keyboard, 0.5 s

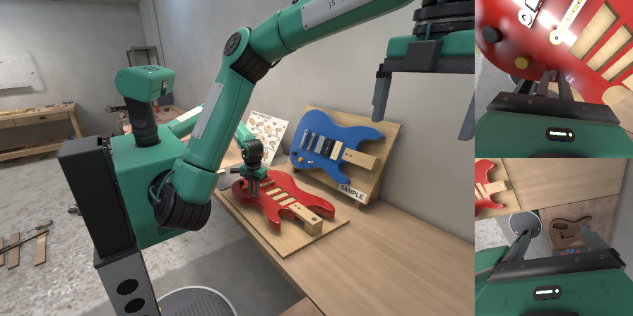R 271 113 345, 0 100 0, 49 0 -87, 110. L 40 564 869, 0 100 0, 80 0 -59, 19. Base. Camera 655, -3 41 91, 100 6 0

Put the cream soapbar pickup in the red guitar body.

L> a8 r26 w16 q2
